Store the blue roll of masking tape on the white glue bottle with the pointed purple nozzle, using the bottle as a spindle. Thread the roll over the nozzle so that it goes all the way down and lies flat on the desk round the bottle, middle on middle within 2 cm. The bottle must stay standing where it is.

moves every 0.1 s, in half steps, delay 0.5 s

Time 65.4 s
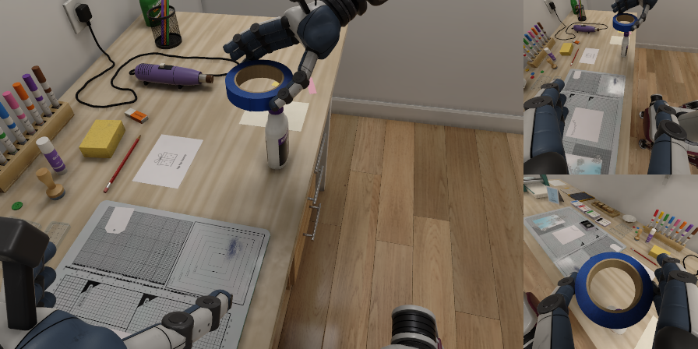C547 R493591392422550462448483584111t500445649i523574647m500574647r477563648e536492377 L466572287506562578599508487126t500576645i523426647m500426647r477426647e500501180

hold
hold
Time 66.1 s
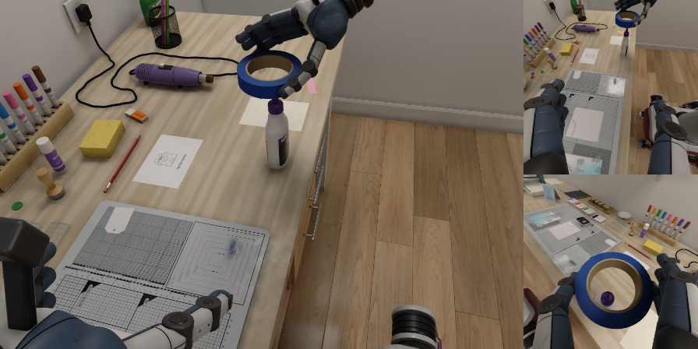C547 R496592398422550463449483584111t500445649i523574647m500574647r477563648e538493381 L466572287506562578599508487126t500576645i523426647m500426647r477426647e500501181

R504572500
R502568500
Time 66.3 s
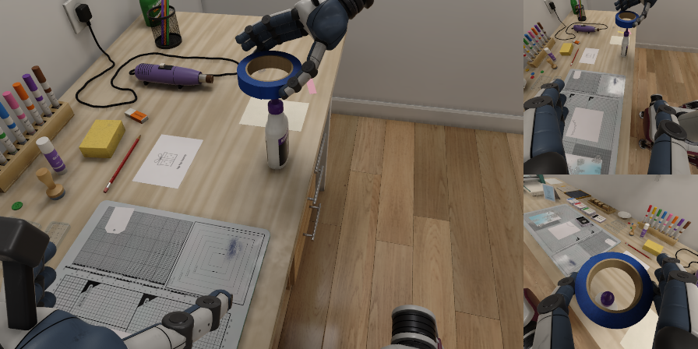C547 R497595397422550463449483584111t500445649i523574647m500574647r477563648e537496384 L466572287506562578599508487126t500576645i523426647m500426647r477426647e500501180

R500562500
R500556500e487552517
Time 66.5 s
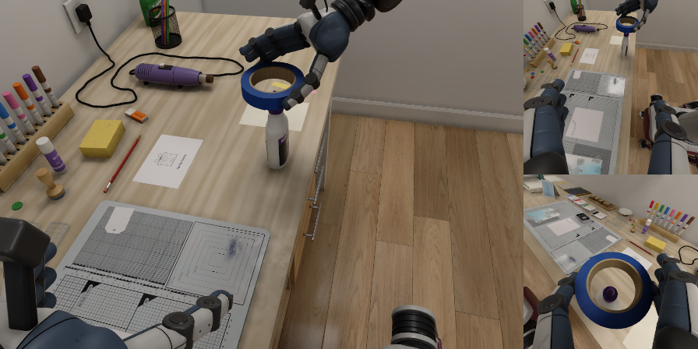C547 R497601397422550462449483584111t500445649i523574647m500574647r477563648e535502387 L466572287506562578599508487126t500576645i523426647m500426647r477426647e501501180

R500554500
R500554500
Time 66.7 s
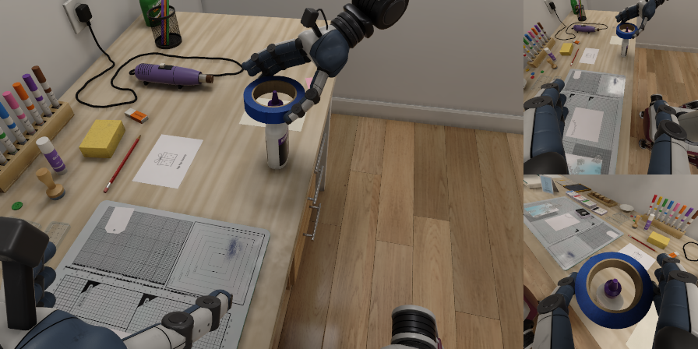C547 R498609397422550462449483584111t500445649i523574647m500574647r477563648e534508391 L466572287506562578599508487126t500576645i523426647m500426647r477426647e500501180

R500554500
R502552500
